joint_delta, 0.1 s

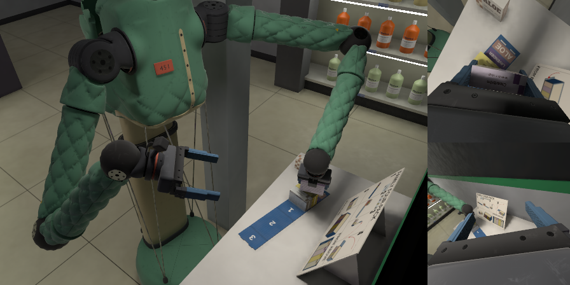R joints 16 36 6 135 -105 69 -9, 649 -251 1380, 61 74 -29, 77 -64 -2, 110. L joints 82 46 -119 111 74 -86 9, 595 289 954, -20 38 -90, 89 46 0, 89. Torso joints 923. Base. Camera 1106 -621 1937, -61 50 -62, 66 75 -4

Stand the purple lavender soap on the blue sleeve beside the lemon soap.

L512513473520452511428488 B500500500
